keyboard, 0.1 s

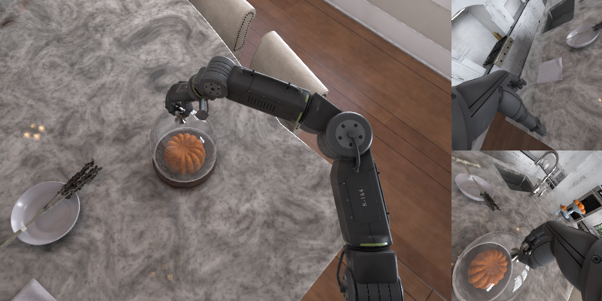R -77 732 499, 0 100 0, -93 0 36, 13, tips 13 28 104, 18 55 105, 4 53 105, -10 49 102, -23 50 92. L -118 651 -113, 0 100 0, 100 0 0, 81, tips 13 10 103, 18 -89 104, 3 -90 105, -11 -90 102, -24 -88 86. Camera 1009, 5 88 47, 100 -6 0

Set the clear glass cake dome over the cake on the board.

R> f7 x13
